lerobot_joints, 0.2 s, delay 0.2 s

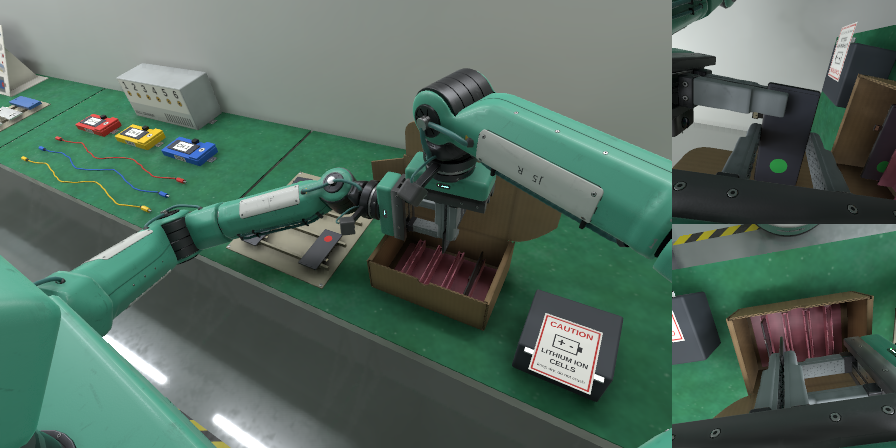R joints 106 24 -92 96 -76 92 -115, 567 -51 986, 0 0 -100, -12 99 0, 3. L joints 57 34 -60 101 -50 30 -152, 603 -40 969, 11 -99 0, -1 0 -100, 46. Torso joints 515. Base. Camera 159 -241 1449, 50 52 -69, 60 -78 -16
{"right_j1.pos": 105.6, "right_j2.pos": 24.4, "right_j3.pos": -92.1, "right_j4.pos": 96.4, "right_j5.pos": -75.8, "right_j6.pos": 92.5, "right_j7.pos": -115.1, "right_grip.pos": 2, "left_j1.pos": 56.7, "left_j2.pos": 33.9, "left_j3.pos": -60.5, "left_j4.pos": 100.8, "left_j5.pos": -49.8, "left_j6.pos": 29.6, "left_j7.pos": -152.4, "left_grip.pos": 42, "t1.pos": 514.6, "forward.pos": 0.0, "left.pos": 0.0, "turn_left.pos": 0.0}

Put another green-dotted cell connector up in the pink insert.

{"right_j1.pos": 105.6, "right_j2.pos": 24.4, "right_j3.pos": -92.1, "right_j4.pos": 96.3, "right_j5.pos": -75.7, "right_j6.pos": 92.5, "right_j7.pos": -115.1, "right_grip.pos": 3, "left_j1.pos": 56.4, "left_j2.pos": 34.4, "left_j3.pos": -60.0, "left_j4.pos": 101.0, "left_j5.pos": -49.4, "left_j6.pos": 30.1, "left_j7.pos": -152.7, "left_grip.pos": 56, "t1.pos": 514.6, "forward.pos": 0.0, "left.pos": -0.1, "turn_left.pos": 0.0}
